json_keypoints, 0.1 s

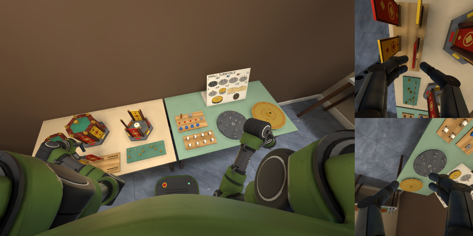R 314 -452 1160, 30 -30 -91, 70 71 0, 61, tips 0 -40 145, 12 38 147, -12 38 147. L 334 596 1006, -10 -3 -99, 98 16 -10, 24, tips 0 21 145, 12 -20 147, -12 -20 147. Base. Head -3 60. Camera 98 -2 1823, 50 -3 -87, -5 -100 0
{"right": {"points": [278.0, -416.1, 1268.6, 285.8, -480.8, 1159.9, 342.8, -423.0, 1160.0], "thumb": [0.0, -39.8, 145.3], "index": [11.5, 38.4, 146.6], "middle": [-11.5, 38.4, 146.6]}, "left": {"points": [345.7, 599.1, 1125.4, 355.4, 599.7, 1003.8, 312.5, 592.6, 1008.2], "thumb": [0.0, 21.0, 145.1], "index": [11.5, -19.7, 146.7], "middle": [-11.5, -19.8, 146.8]}, "base": [0.0, 0.0, 0.000], "head": [-0.054, 1.049]}

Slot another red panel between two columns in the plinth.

{"right": {"points": [278.1, -416.2, 1268.6, 285.8, -481.0, 1159.9, 343.0, -423.0, 1159.9], "thumb": [0.0, -40.3, 145.3], "index": [11.5, 38.8, 146.6], "middle": [-11.5, 38.8, 146.6]}, "left": {"points": [340.9, 602.2, 1117.1, 350.2, 603.9, 995.4, 307.2, 596.6, 1000.0], "index": [11.5, -20.4, 146.7], "middle": [-11.5, -20.5, 146.8]}, "base": [-0.1, 0.1, 0.000]}
